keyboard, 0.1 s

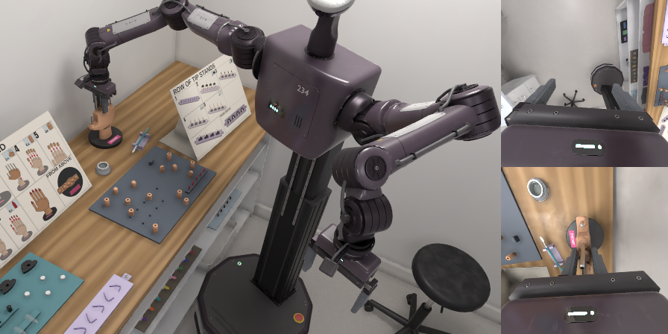R -394 1068 1425, 0 100 0, -88 0 47, 25. L 275 739 512, 0 100 0, -72 0 70, 110. Base. Camera 2064, 10 66 74, 99 -15 0

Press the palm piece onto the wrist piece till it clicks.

R> f4 x25 L> d1
